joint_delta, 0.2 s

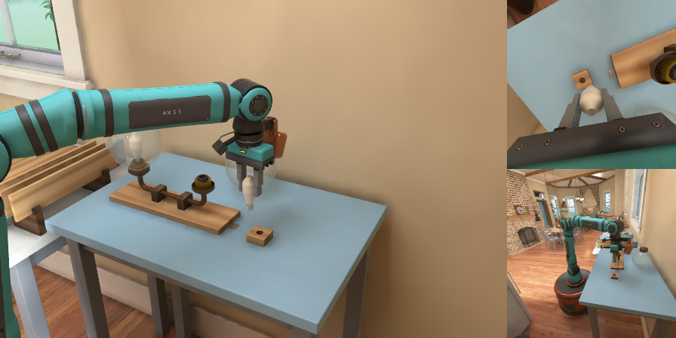R joints -12 3 92 0 84 -21, 679 130 139, 0 0 -100, -54 84 0, 36. Base. Camera 362 -842 698, 28 85 -44, 95 -32 -1

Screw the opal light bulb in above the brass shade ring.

R469487488502527325498 B500500500
